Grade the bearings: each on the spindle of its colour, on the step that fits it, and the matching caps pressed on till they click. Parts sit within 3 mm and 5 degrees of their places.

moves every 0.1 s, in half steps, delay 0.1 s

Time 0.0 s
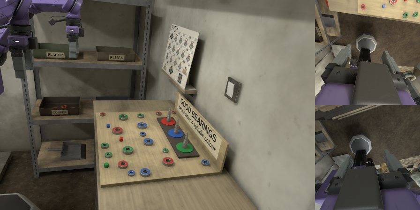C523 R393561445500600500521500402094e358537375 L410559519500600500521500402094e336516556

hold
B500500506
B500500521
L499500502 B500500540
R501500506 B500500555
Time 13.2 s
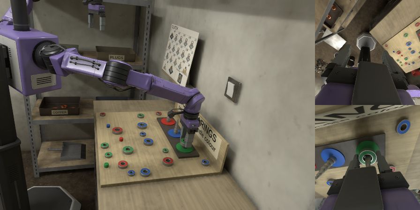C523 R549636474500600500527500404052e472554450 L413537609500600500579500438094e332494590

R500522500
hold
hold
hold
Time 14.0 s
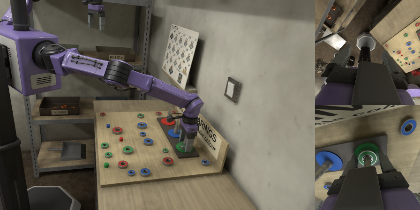C523 R549640473500600500527500404065e473555452 L413537609500600500579500438094e332494590

R496496499
R482484498
R465470495
R434452494
R409440499e430540393
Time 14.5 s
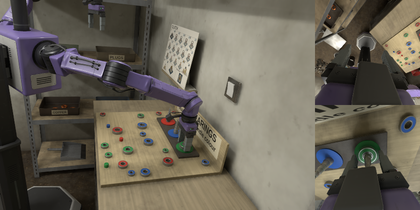C523 R546638473500600500527500404065e471555448 L413537610500600500579500438094e332494590

R386438508e420546397
R378444516
R371458526
R370470535
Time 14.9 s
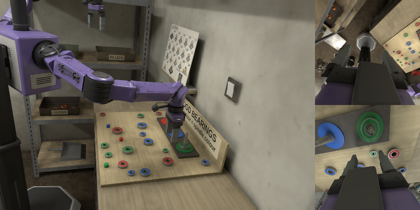C523 R529628474501600500527500404065e458562430 L413537609500600500579500438094e332494590

R370484543
R369494547
R370504552
R371512555
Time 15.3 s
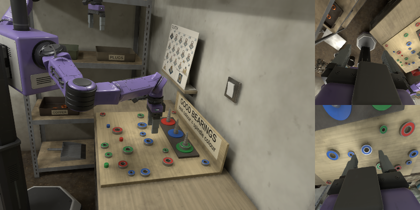C523 R507624481502600500527500404065e447566421 L413537609500600500579500438094e332494590

R373522556e477502487
R376532559e489504495
R380546556
R388554552
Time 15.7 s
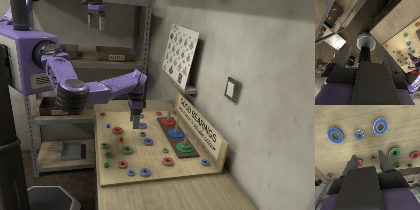C523 R485627491501600500527500404065e442566418 L413537609500600500579500438094e332494590

R410556541
R436548527
R467530514
hold
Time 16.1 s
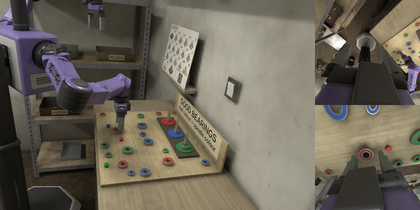C523 R469636498501600500527500404065e444565420 L413537609500600500579500438094e332494590

hold
hold
R500500500
R500504500
R499518502
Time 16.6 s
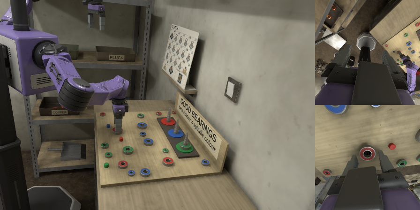C523 R467638499500600500527500404065e445565420 L413537609500600500579500438094e332494590

R499530502
R500534500
R500528500
R500516500
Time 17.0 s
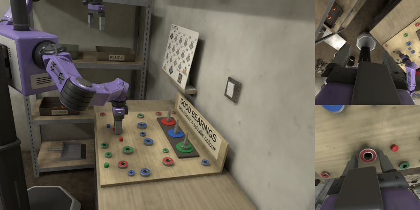C523 R467642499500600500527500404065e446565421 L413537609500600500579500438094e332494590

hold
hold
R500498500500500500476
hold
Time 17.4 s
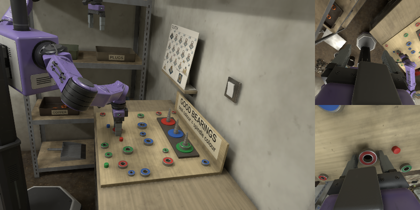C523 R467644499500600500527500404065e447565421 L413537609500600500579500438094e332494590

R500500500
hold
R500496500
R505480503
R516458508
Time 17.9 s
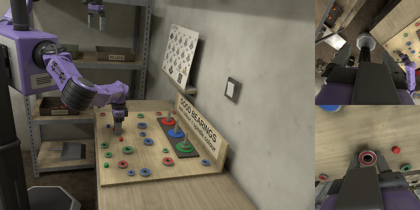C523 R467644499500600500527500404051e447565421 L413537609500600500579500438094e332494590

R540436522
R565422536
R588420548
R602426557
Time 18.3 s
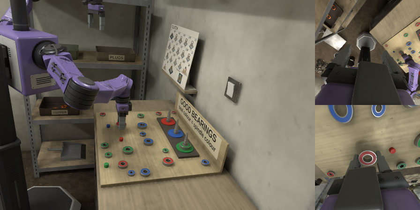C523 R472635502500600500527500404051e449564423 L413537609500600500579500438094e332494590

R609438559
R613446562
R616454561
R616460561
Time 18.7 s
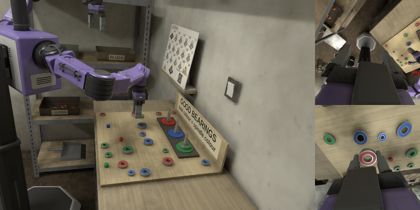C523 R491623512499600500527500404051e462559434 L413537609500600500579500438094e332494590

R617468562
R619476563
R621486564
R616494561
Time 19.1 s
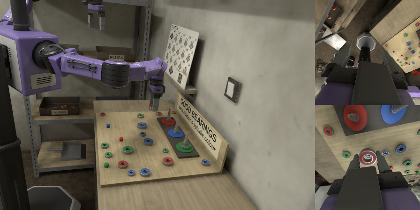C523 R511617523499600500527500404051e472552450 L413537609500600500579500438094e332494590

R598502552
R574508538
R541508521
R517504507
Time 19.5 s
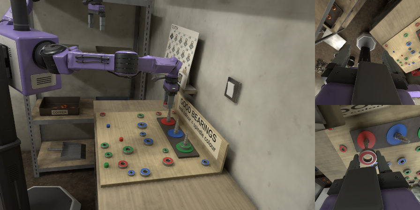C523 R529617533499600500527500404051e477548468 L413537610500600500579500438094e332494590

hold
hold
hold
R499522497
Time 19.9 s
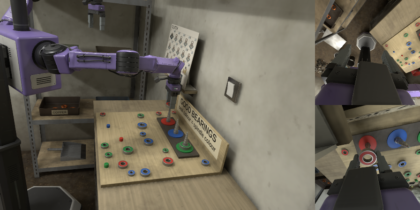C523 R531617534500600500527500404051e478548471 L413537609500600500579500438094e332494590

R499546497
R501578496
R501590498
R501586498
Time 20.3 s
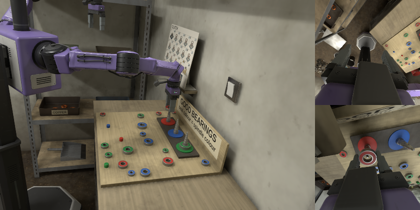C523 R531624534500600500527500404051e478550472 L413537609500600500579500438094e332494590

R500568500e502526511
R500550500
R497538501
R498524499
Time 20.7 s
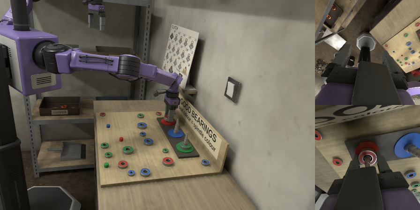C523 R532637534500600500527500404051e479554475 L413537609500600500579500438094e332494590

hold
hold
hold
R501504498500498500513
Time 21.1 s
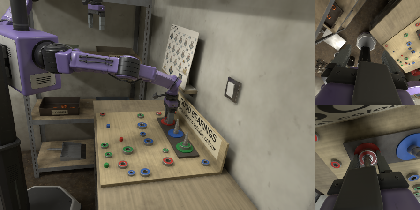C523 R532640534500600500527500404051e479555475 L413537609500600500579500438094e332494590

hold
hold
hold
R497498501
R491484496
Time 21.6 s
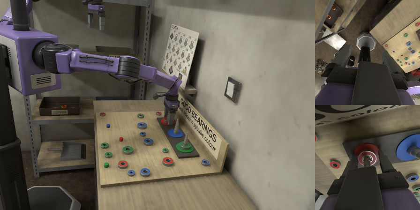C523 R532640533500600500528500404064e479555475 L413537609500600500579500438094e332494590

R478466490
R448452477
R416450463
R391460451
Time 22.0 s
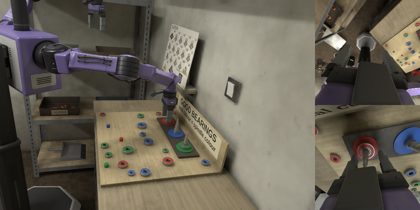C523 R526635531500600500528500404064e478553470 L413537610500600500579500438094e332494590

R380474445
R378500444
R387522450
R413540461
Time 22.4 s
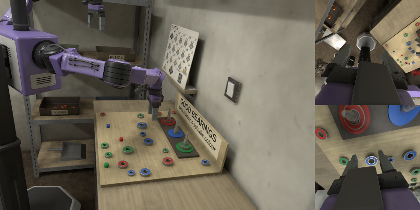C523 R506631522501600501528500404064e472553450 L413537609500600500579500438094e332494590

R443546474
R473534487
R489518495
hold
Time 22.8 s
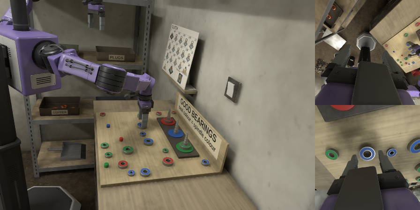C523 R497638518500600500528500404064e468557443 L413537609500600500579500438094e332494590

hold
hold
R500516500
R499532502
R499538502
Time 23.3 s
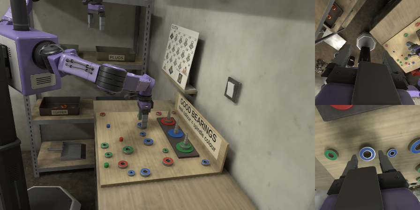C523 R496639517500600500528500404064e468557443 L413537609500600500579500438094e332494590

R500528500
R500514500
hold
hold
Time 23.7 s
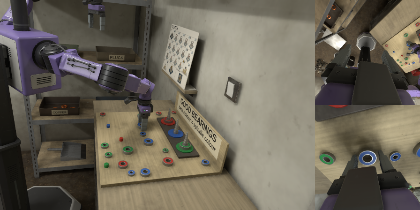C523 R496644518500600500528500404064e469556445 L413537609500600500579500438094e332494590

R500500500500500500476
hold
hold
hold
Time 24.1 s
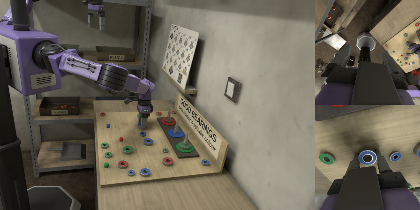C523 R496644518500600500528500404052e470556445 L413537609500600500579500438094e332494590

R503496499
R507480497
R518458495
R539430488
R564410480
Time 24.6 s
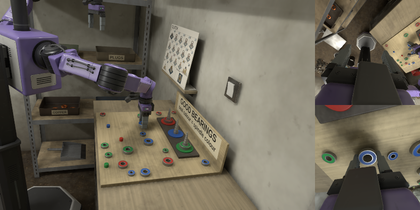C523 R498640517500600500528500404052e469556444 L413537609500600500579500438094e332494590

R585406471
R597410467
R606420465
R611428464
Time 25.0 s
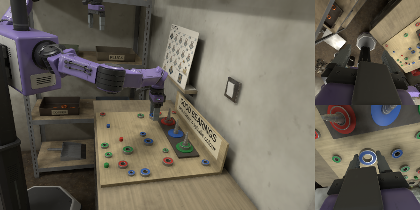C523 R513624512500600501528501404052e468556442 L413537609500600500579500438094e332494590

R617444463
R617464463e525480546
R599492468e524488547
R572512476
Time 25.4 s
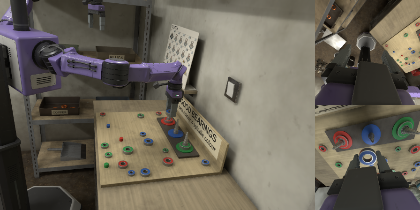C523 R533615506499600500528501404052e471552448 L413537609500600500579500438094e332494590

R539518488
hold
hold
hold
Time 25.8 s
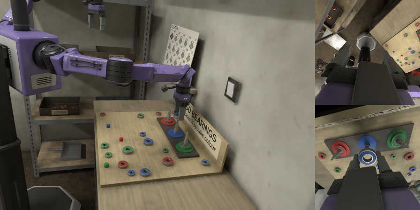C523 R540618503500600500528500404052e473552453 L413537609500600500579500438094e332495590

hold
hold
hold
R500522500
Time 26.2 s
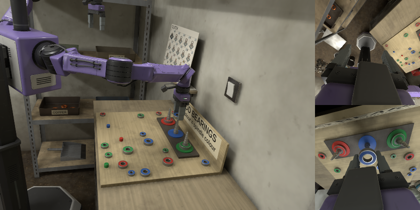C523 R540618503500600500528500404052e473552453 L413537609500600500579500438094e332495590

R498544499
R498576499
R500590500
R500586500
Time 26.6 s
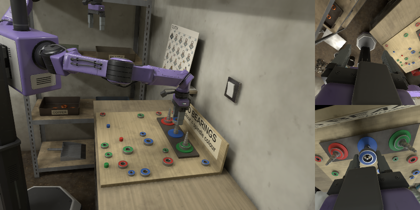C523 R540626503500600500528500404052e474552454 L413537609500600500579500438094e332495590

R500568500
R500548500
R497536501
R498524499
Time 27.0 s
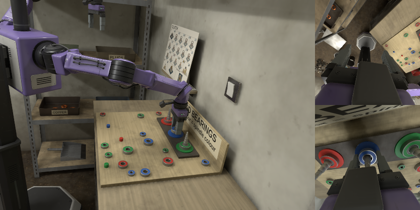C523 R540638503500600500528500404052e475554458 L413537609500600500579500438094e332495590

hold
hold
hold
R501506498500502500513
hold
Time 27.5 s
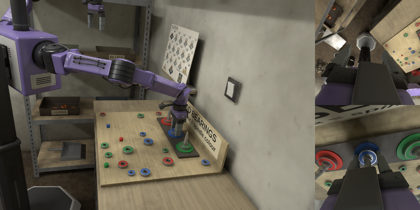C523 R540640503500600500528500404052e475555459 L413537609500600500579500438094e332495590

hold
R500502500
R498500499
R486488495
R469472489500500500495
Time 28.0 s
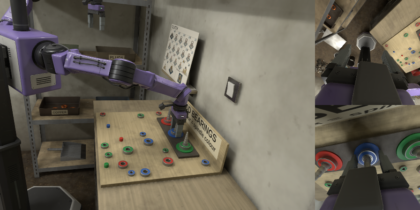C523 R540640503500600500527500404065e475555459 L413537609500600500579500438094e332495590

R442454475
R419448460
R402464438
R398488426e423532385
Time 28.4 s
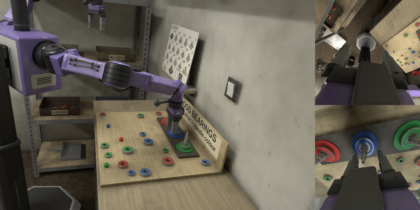C523 R532634500501600500527500404060e471555447 L413537610500600500579500438094e332495590

R398516419e419532402
R406532422e419526416
R421534435
R440528453
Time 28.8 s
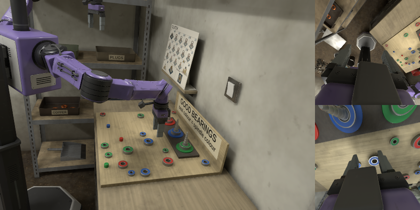C523 R515635487501600500527500404060e456561428 L413537609500600500579500438094e332494590

R465514474
hold
hold
R500500500
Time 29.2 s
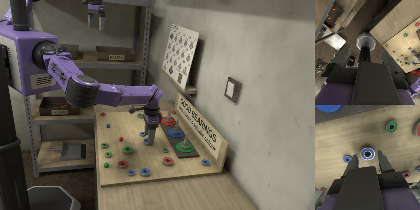C523 R506638481501600500527500404060e449563422 L413537609500600500579500438094e332495590

hold
R500502500
R500516500
R500530500
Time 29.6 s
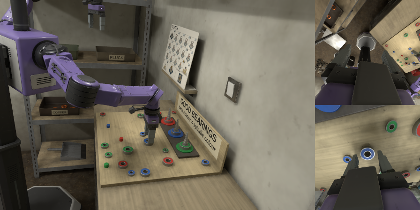C523 R507638480500600500527500404060e449563422 L413537609500600500579500438094e332495590

R500534500
R500528500
hold
R498506499
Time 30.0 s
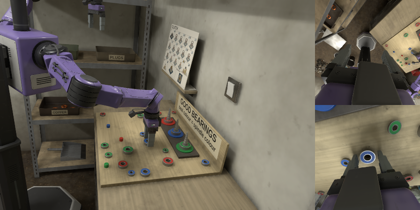C523 R507643481500600500527500404060e450563423 L413537609500600500579500438094e332495590

hold
R500500500500500500476
hold
R500500500
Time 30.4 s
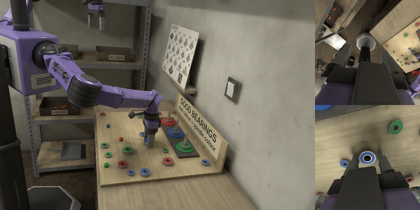C523 R507644480500600500527500404045e451563423 L413537609500600500579500438094e332495590

hold
R500498500
R505482503
R510462509
R529434522
R545414533
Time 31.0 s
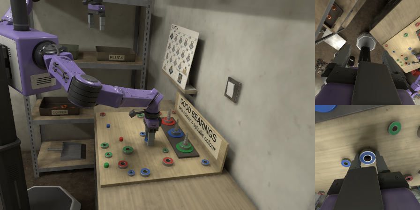C523 R507642481500600500527500404045e451563424 L413537609500600500579500438094e332495590

R564406545
R573408552
R582416558
R588426559
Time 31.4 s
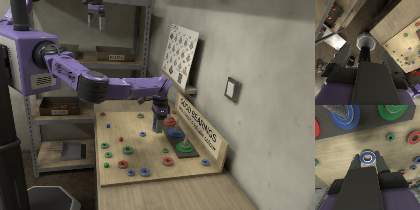C523 R517627488500600500527500404045e458560429 L413537609500600500579500438094e332495590

R592444564
R592464564
R577490554
R556512538
